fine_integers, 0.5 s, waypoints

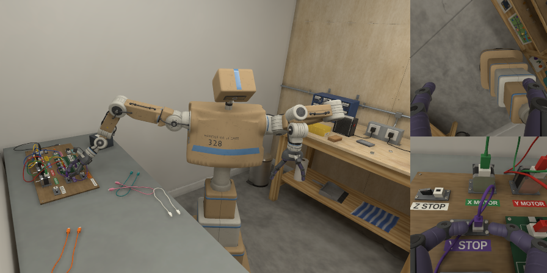R 98 -845 38, 44 -65 -62, -83 -56 1, 25, tips 0 -22 130, 0 20 130. L 313 262 195, 0 0 -100, 0 -100 0, 126, tips 0 75 146, 0 -74 147. Base. Camera 1358 -193 814, -92 5 -38, 3 100 6
9797,-84468,3810,22113,-11730,10695,2547,0,-2178,12973,0,2030,13029,31298,26223,19533,31415,25,-26,12610,0,7456,14602,0,-7402,14656,0,0,0

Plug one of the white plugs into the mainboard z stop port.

9259,-83739,4639,22103,-11713,10720,2592,0,-2183,12976,0,2123,13065,31300,26223,19520,31422,23,-31,12610,0,7456,14602,0,-7402,14657,4,7,-6
